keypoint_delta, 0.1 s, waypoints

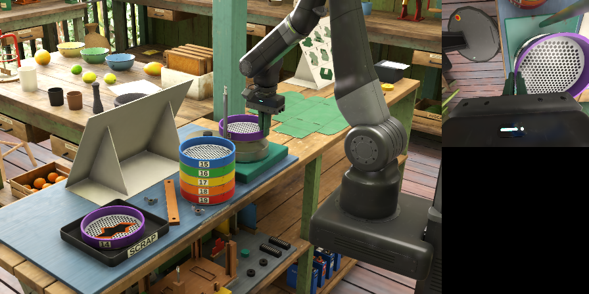R 133 650 1509, 0 100 0, -81 0 59, 4. Camera 796, 0 42 91, 100 0 0

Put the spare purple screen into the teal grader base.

R501520500496499502503499497
